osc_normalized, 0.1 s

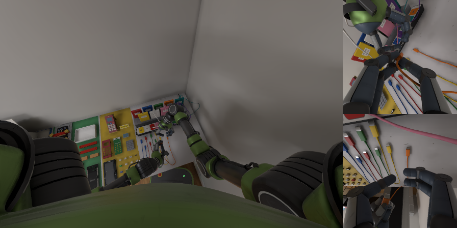R 379 62 89, -34 1 -94, 31 -94 -12, 14, tips 0 -16 130, 12 15 131, -12 15 130. L 308 83 130, 87 -5 -49, -42 -61 -68, 0, tips 0 5 143, 12 -9 147, -12 5 142. Base. Head 3 62. Camera 96 5 953, 47 2 -88, 5 -100 0

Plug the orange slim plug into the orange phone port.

[0.017, -0.006, -0.029, 0.020, -0.091, 0.065, 0.79, 0.000, 0.000, 0.000, 0.000, 0.000, 0.000, 0.000, 0.000, 0.000, 0.000, 0.000, 0.000, 0.000, 0.000, 0.000, 1.00, 0.000, 0.000, 0.000, 0.000, 0.000, 0.000, 0.000, 0.000, 0.000, 0.000, 0.000, 0.000, 0.000, 0.000]
